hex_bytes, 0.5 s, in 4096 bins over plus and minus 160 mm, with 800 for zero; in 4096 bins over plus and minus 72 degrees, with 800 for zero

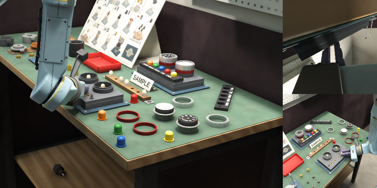R -144 451 1199, 28 31 91, -95 -2 30, 10. Camera 496, 1 36 93, 100 -3 0

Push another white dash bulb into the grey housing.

88480B8207F67F77F7FFF
